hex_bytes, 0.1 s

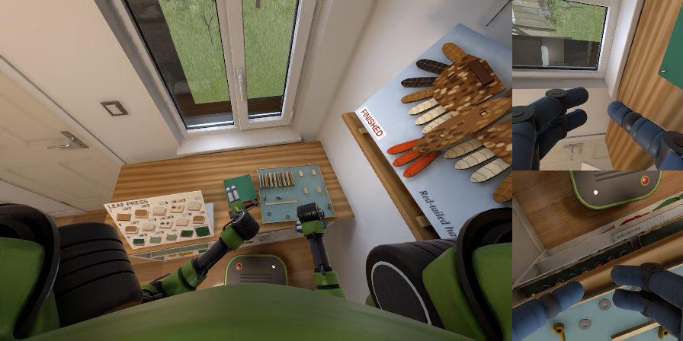R 241 874 188, -14 99 -1, -98 -13 14, 22, tips 0 -20 129, 12 19 130, -12 19 131. L -114 711 325, -38 25 89, 10 97 -23, 18, tips 0 18 146, 12 -17 146, -12 -17 147. Base. Head 1 59. Camera 1778, 0 85 52, 100 0 0

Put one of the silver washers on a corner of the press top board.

7F7807802800800800D3C8008008008008008008008008007FE80280F800800800DC080080080080080080080080080084C826893800800
